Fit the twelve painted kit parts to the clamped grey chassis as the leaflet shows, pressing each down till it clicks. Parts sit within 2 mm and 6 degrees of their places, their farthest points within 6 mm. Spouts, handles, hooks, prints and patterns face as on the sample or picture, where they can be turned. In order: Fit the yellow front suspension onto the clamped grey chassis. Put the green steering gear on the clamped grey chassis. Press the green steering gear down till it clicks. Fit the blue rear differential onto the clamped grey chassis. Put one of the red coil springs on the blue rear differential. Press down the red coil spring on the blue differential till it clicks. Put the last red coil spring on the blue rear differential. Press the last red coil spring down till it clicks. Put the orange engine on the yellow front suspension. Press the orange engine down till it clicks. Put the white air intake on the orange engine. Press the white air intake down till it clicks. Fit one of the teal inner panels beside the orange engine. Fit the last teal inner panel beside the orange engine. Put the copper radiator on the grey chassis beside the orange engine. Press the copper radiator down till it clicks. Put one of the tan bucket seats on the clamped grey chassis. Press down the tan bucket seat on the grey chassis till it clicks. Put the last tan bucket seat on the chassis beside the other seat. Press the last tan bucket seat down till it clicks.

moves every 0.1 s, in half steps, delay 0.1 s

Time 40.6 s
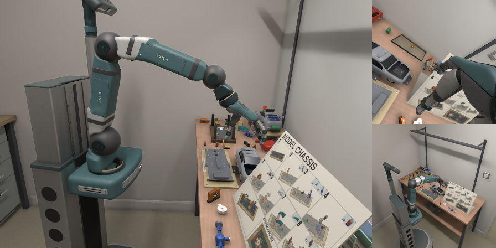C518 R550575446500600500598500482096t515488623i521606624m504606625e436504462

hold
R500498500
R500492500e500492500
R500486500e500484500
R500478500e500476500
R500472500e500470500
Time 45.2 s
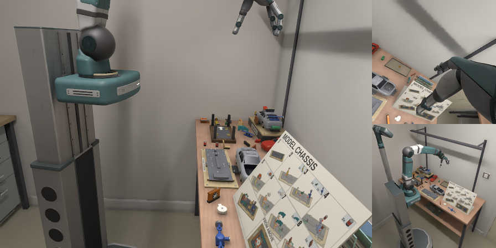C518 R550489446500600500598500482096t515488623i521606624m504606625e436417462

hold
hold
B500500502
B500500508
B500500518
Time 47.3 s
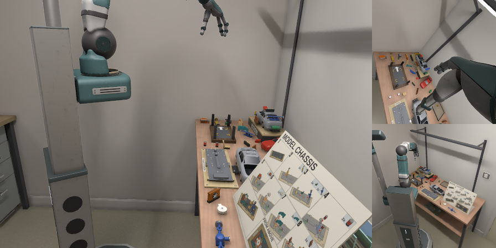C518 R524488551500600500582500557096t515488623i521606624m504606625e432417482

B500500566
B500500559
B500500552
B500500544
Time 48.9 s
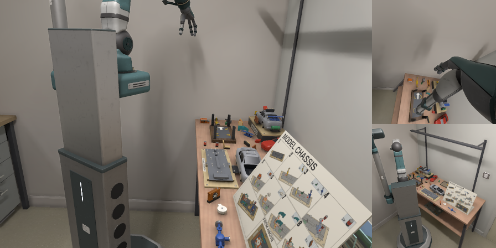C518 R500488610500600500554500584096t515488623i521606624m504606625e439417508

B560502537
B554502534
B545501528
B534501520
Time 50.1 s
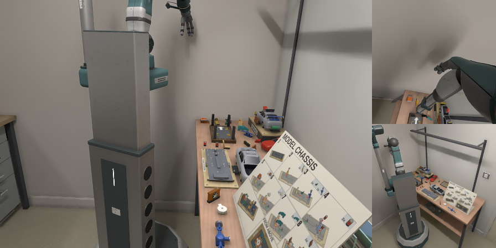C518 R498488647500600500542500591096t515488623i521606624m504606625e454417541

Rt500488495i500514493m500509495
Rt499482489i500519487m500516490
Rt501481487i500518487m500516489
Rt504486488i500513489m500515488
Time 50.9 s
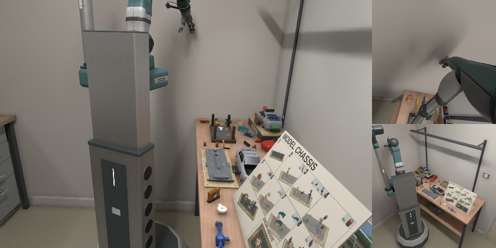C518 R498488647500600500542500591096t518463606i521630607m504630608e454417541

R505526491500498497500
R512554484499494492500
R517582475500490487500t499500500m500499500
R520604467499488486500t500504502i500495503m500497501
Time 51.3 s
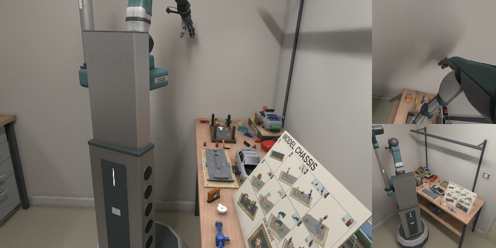C518 R501499644505600500538498592096t515468610i521625611m504626612e454417541

R522616466497488485500t500501501i500499500m500499500
R525620468499488483500t500503502i500497502m500498501
R528622474497488482500t500507505i500495503m500496502
R533622481497488482500t500499500i500501500m500501500
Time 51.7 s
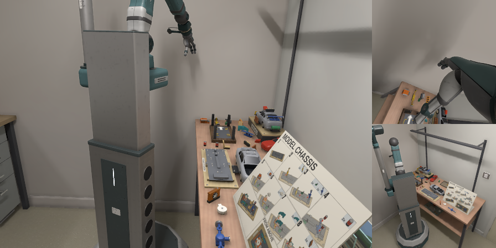C518 R505521638516599500531495595096t515470612i521622613m504624613e457418545

R539620489497488482500i500504498
R544620495497488482500
R546618502496488480500
R549616511496488480500
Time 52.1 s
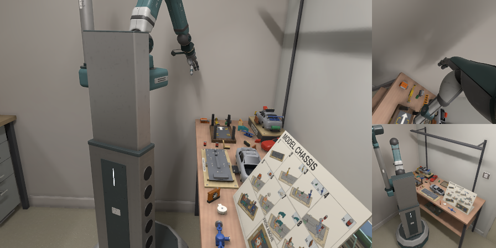C518 R515550636531595499520494598096t515469612i521624612m504625613e471427566

R555614519497490482500
R561610524497490482500
R564606527496490483500
R566604531496492483500
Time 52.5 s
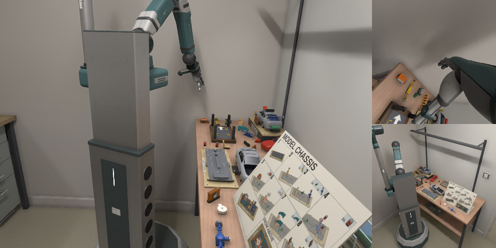C518 R528574641543591499512496599096t515469612i521624612m504625613e486445584

R571602535496492483500
R572600536496492483500
R574596537496492483500
R572596536496492483500
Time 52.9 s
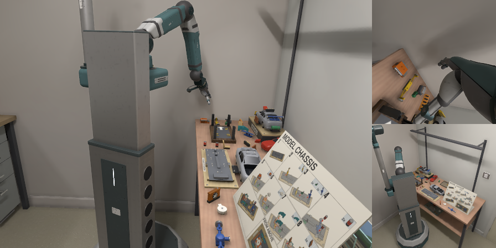C518 R544596648553585499505498600096t515469612i521624612m504625613e497468593

R562600530498494487500
R547598522498496490500
R525584514
R508562507
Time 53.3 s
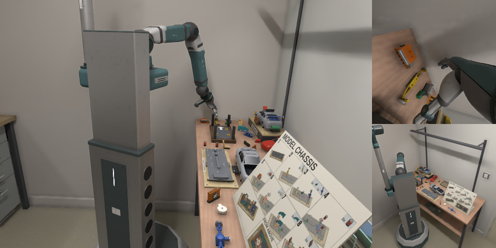C518 R554615652559581498502501600096t515469612i521624612m504625613e502487596

R499532504
hold
hold
hold
hold
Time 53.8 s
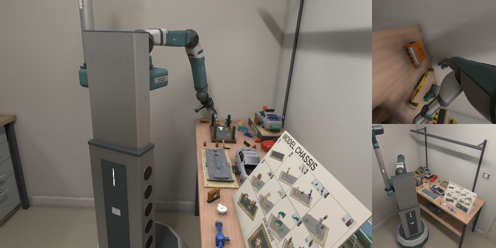C518 R554621653559581499502500600096t515469612i521624612m504625613e503495597

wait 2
R503516500
R506534500
R506538500
R502528501
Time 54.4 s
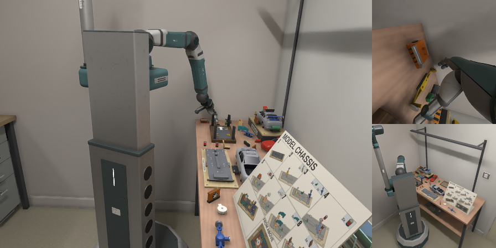C518 R555625653559581499502500600096t515469612i521624612m504625613e503501597

R500514500
hold
R500500500
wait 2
Rt500505503i500494505m500495504
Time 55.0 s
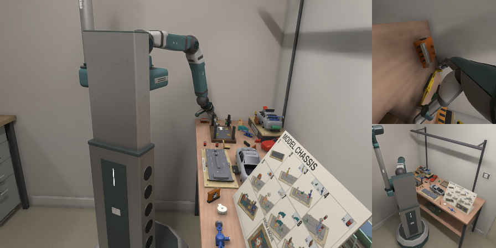C518 R555628653559581499502500600096t515469612i521624612m504625613e503503597

hold
Ri500493505m500495504
Ri500492505m500495504
Rt500498499i500497501m500495503
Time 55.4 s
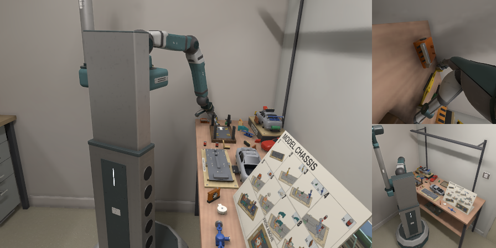C518 R555628653559581499502500600096t515473614i521618617m504620617e503503597

Rt500496497m500494503
Rt500497498m500495503
Rm500495503
Rt500499500i500501500m500501500
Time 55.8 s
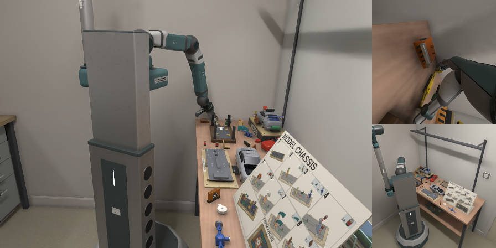C518 R555628653559581499502500600096t515469612i521616618m504613622e503503597

Rt500504503i500497502m500499500
Rt500510506i500493503m500497500
Rt500515507i500488504m500493501
Rm500493501
Rt500514506i500488505m500490503
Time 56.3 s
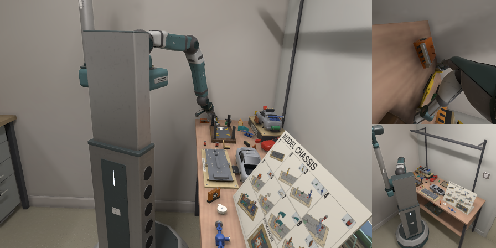C518 R555628653559581499502500600096t516475616i521613619m504613621e503503597

Rt499511505m500489503
Rt498510503i499486505
hold
R500492500
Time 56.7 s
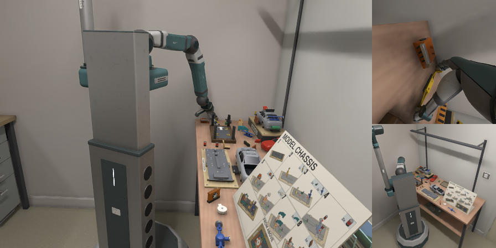C518 R554628653559581499502500600096t516477617i521614619m503614622e503503597

R500478500
R503456500t497507502i500485505m501487502
R503432497
R506420487500502500500
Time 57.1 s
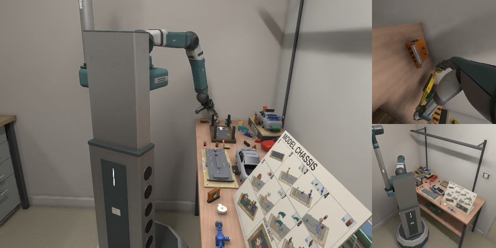C518 R555619653559581499502500600096t517478617i521615619m504614622e503494597

R511420469500506500500
R516432445500510500500t496506502i499484505m501487503
R521448423500512500500
R523458406500516500500
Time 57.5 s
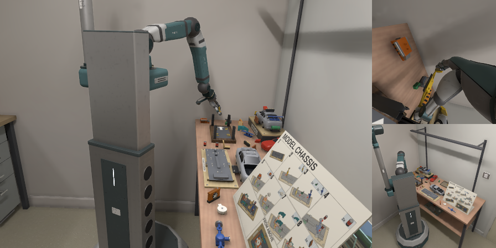C518 R557605644559581496507500600096t516477617i522614619m504614622e504481593

R523460393500518500500
R519462387500518500500
R514464383498518499500
R510468379498520499500t497505501
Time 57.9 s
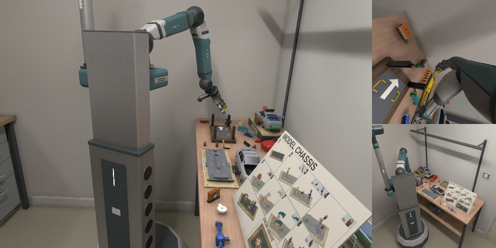C518 R561596619558580488521499598096t515477617i522614619m504614622e509467581

R504474374499522502500
R498478371499522502500
R491482373498522499500
R482488374498522499500
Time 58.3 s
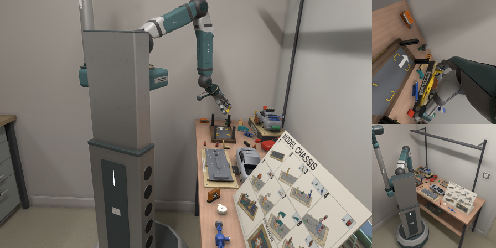C518 R560591596556581480534499594096t516478617i522614619m504614622e512460572

R475492376500524500500
R468498378500524500500
R460506378497524500500
R453514383497524500500
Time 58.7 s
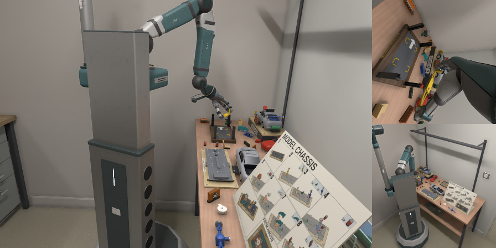C518 R552590567551581470551499586096t516478617i522614619m504614622e517457557

R450520390498524499500
R451518407498522499500t498505501i499483505m501486502
R458514429499516502500
R471510454499512502500
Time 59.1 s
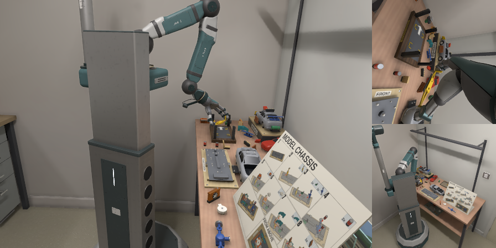C518 R542593547546581463564499577096t516478617i522614619m504614622e524463547

hold
R498500493
hold
hold
B504500503
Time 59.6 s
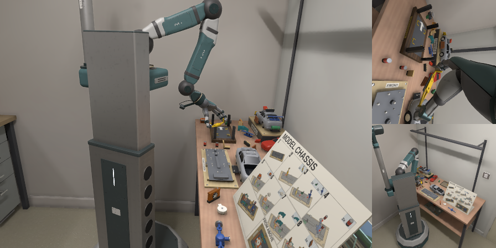C518 R540594544545581462566499575096t517478617i522614619m504614622e525465546

B514500512
B529501525
B543502538
R502502507 B552502546
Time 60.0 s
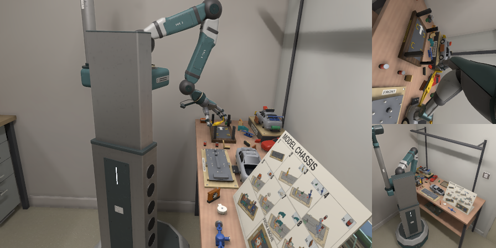C518 R542594556547581464562499579096t517478617i522614619m504614622e527465561

B557503549
B558503550
B553502545
Rt496505502m501486503 B544502536
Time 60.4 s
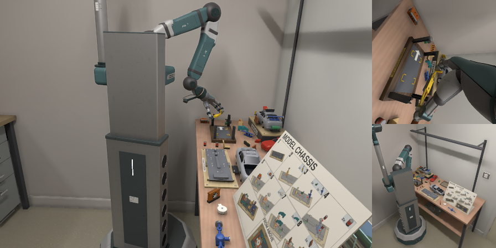C518 R544594594551581471550500587096t517478617i522614619m504614622e528465595

B532501527
Ri499482506 B517501514
R500498494 B506500499
R501498496501500498500 B503500483
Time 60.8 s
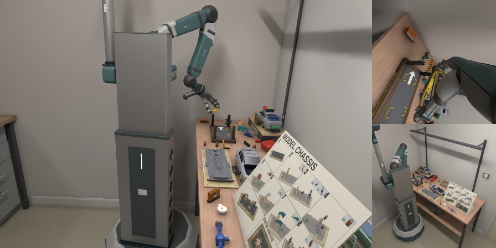C518 R543594611553581474544500590096t516476617i522613620m505613623e528465608

B506500466
R500502503 B510500451
B513500440
R501500498 B514499432
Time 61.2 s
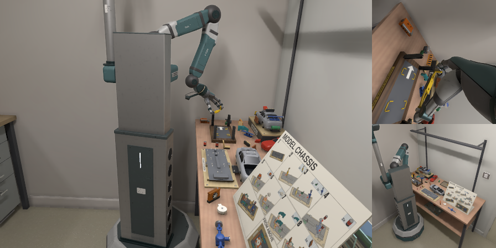C518 R549594604551580469553499585096t515476617i522613620m505613623e535465602

B515499428
B514499431
B513499438
B511500447
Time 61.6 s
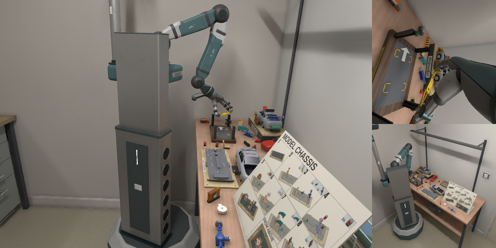C518 R557594591544580460568499573096t515476617i522613620m505613623e541465593

B509500460
Rt499507502 B505500477
R499500502
hold
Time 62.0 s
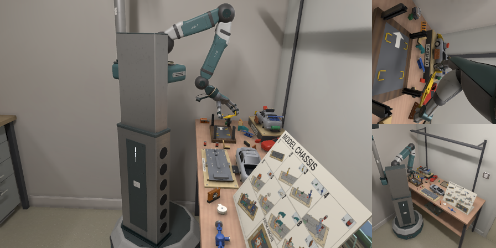C518 R561594582539580455577499564096t516476617i522613620m505613623e546465586

hold
hold
hold
hold
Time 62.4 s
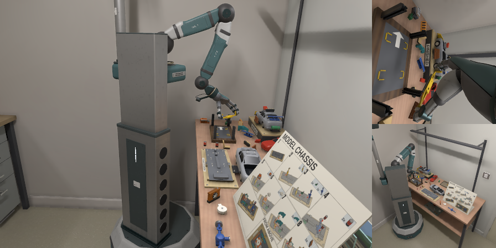C518 R561594583539580455576499565096t517477617i522614620m505613623e546465586

hold
R500502479500506500500
R498506453500514500500
R493510425500524500500
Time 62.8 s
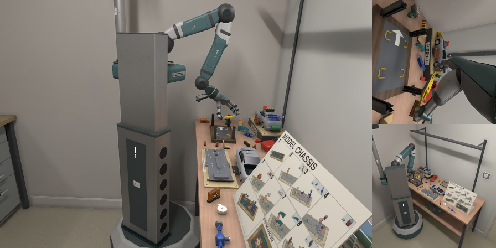C518 R561595578537580453579499561096t517477617i522614620m505613623e546466582

R489512406500530500500
R482514395499532502500
R475514391499534502500
R466514389499536502500
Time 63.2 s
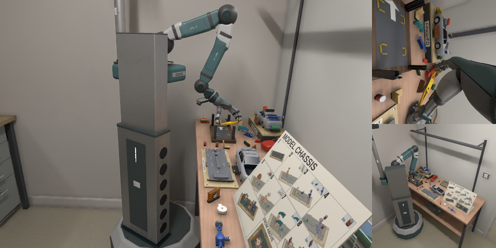C518 R558597560526581447590500544096t517477617i522614620m505613623e546468569

R460514391500536500500
R451514394500536500500
R446516398499536502500
R442516405499534502500
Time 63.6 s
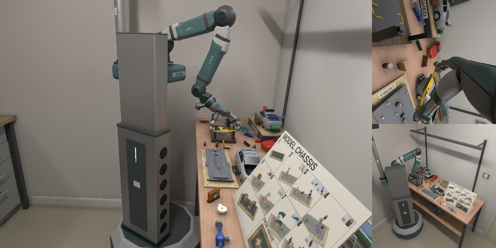C518 R547601535509581442599500515096t517477617i522614620m505613623e539472544

R443520419499530502500
R461532448499520502500t496506502i499483505
R483542477
R494530495
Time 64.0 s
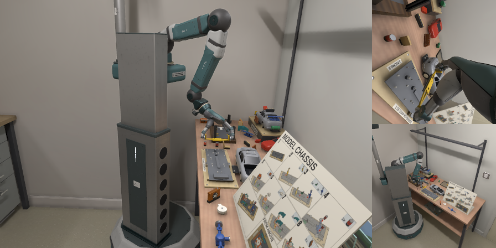C518 R539608523500581441600501500096t516476617i522613620m505613623e534480532

R498510499
hold
hold
hold
